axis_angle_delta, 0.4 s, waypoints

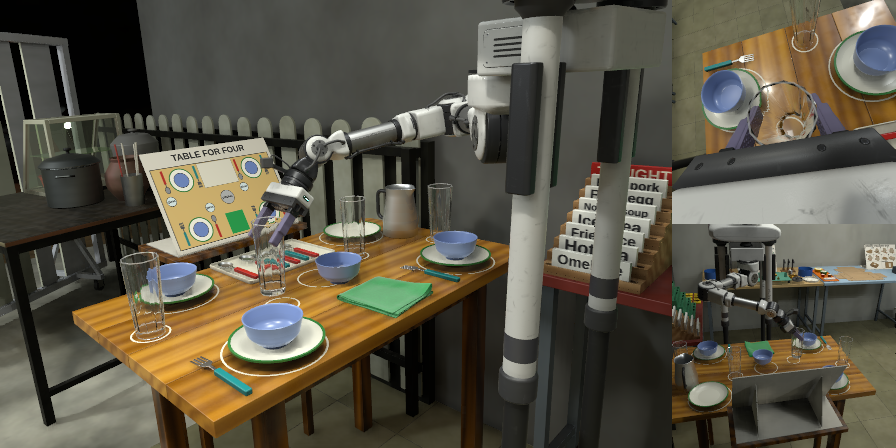R 665 231 902, 1 70 -72, 100 -1 1, 67. Base. Camera -231 838 1216, 71 -65 -27, -68 -73 -5

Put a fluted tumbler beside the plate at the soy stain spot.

position: -1.2 -1.1 -3.3; rotation: 0.06 0.34 0.94 1.7; gripper: 8.6
base: 0.0 0.0 0.0
